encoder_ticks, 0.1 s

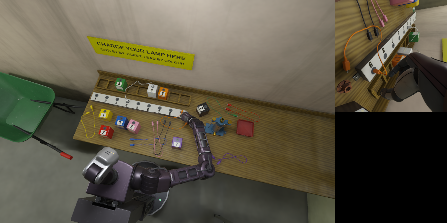R joints 34 60 -45 91 84 -41 -88, 543 -286 148, 63 -18 -76, 10 98 -15, 17, tips 13 19 104, 13 60 105, 5 36 62, -8 34 56, -17 33 50. Torso joints 815. Base. Camera 68 -261 1387, 36 9 -93, 21 -98 -1
2440,2734,1530,3087,3001,1585,1048,17,13,19,104,13,60,105,5,36,62,-8,34,56,-17,33,50,815,0,0,2048

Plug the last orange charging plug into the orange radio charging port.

2345,2695,1541,3029,3044,1706,956,17,13,19,105,13,60,105,5,36,62,-8,34,56,-17,33,50,815,0,0,2048
